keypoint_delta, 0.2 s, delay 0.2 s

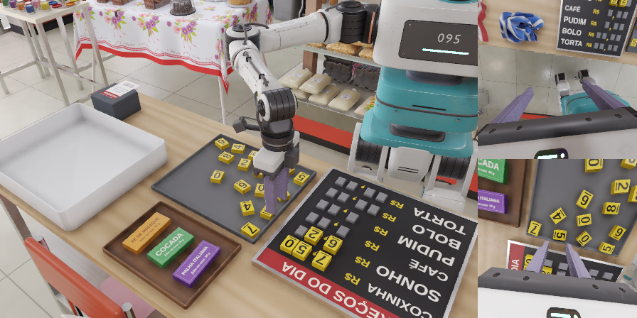R 58 662 687, 0 100 0, 51 0 86, 44. L 576 414 748, 0 100 0, -93 0 36, 128. Base. Camera 1573, -3 61 79, 100 5 0

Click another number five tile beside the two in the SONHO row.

R483514515500501501498501502 L500500500 B500500500
